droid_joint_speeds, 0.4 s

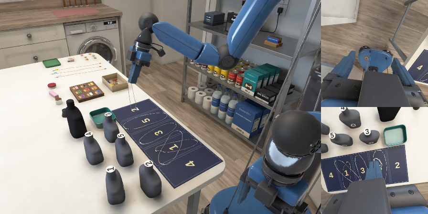R joints 46 15 103 14 -101 -35, 452 -532 227, 35 -4 -94, -12 -99 0, 0. L joints -14 22 86 0 -108 14, 549 97 181, 0 0 -100, 0 -100 0, 94. Torso joints 801. Base. Camera 921 184 651, -55 -64 -54, -76 65 1

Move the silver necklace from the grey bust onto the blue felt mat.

[0.26, 0.36, -0.70, -0.03, 0.17, -0.32, 1.00, 0.00, 0.00, 0.00, 0.00, 0.00, 0.00, 0.00, 0.000, 0.000, 0.000, 0.000]
